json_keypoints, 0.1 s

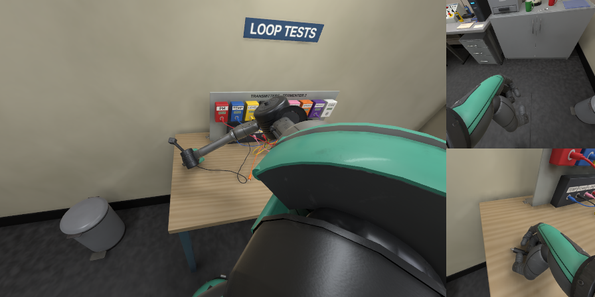R 547 -409 8, 51 8 -86, 15 -99 0, 9, tips 18 30 106, 18 64 107, 7 43 74, -10 40 66, -21 39 59. L 423 416 176, 37 -26 -89, -25 -95 17, 10, tips 18 -29 106, 18 -65 108, 6 -44 74, -10 -41 66, -22 -39 60. Base. Head -52 37. Camera 87 -68 560, 45 -63 -64, -78 -62 6
{"right": {"points": [485.6, -418.7, 110.7, 544.9, -395.0, 8.1, 549.1, -423.2, 8.0], "thumb": [17.6, 30.1, 105.7], "index": [17.6, 64.2, 107.4], "middle": [6.5, 43.3, 74.1], "ring": [-9.9, 40.2, 65.7], "little": [-20.9, 38.9, 59.2]}, "left": {"points": [378.7, 447.0, 282.9, 419.3, 401.5, 178.5, 426.7, 429.9, 173.3], "thumb": [17.7, -29.4, 106.0], "index": [17.7, -64.7, 107.8], "middle": [6.4, -43.6, 74.2], "ring": [-9.8, -40.6, 66.0], "little": [-21.6, -38.8, 59.8]}, "base": [0.0, 0.0, 0.000], "head": [-0.902, 0.644]}

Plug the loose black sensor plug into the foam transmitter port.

{"right": {"points": [485.6, -418.5, 101.0, 544.9, -394.3, -1.5, 549.3, -423.8, -1.6], "thumb": [17.6, 29.5, 106.9], "index": [17.6, 65.4, 107.6], "middle": [6.5, 43.9, 74.1], "ring": [-9.9, 40.3, 66.7], "little": [-20.6, 39.0, 58.9]}, "left": {"points": [378.5, 447.2, 282.9, 419.1, 401.5, 178.5, 426.7, 430.2, 173.3], "thumb": [17.7, -29.9, 106.8], "index": [17.7, -65.1, 107.9], "middle": [6.4, -43.1, 74.4], "ring": [-9.8, -40.7, 65.4], "little": [-21.4, -38.7, 59.8]}, "base": [-0.1, 0.0, 0.000], "head": [-0.900, 0.644]}
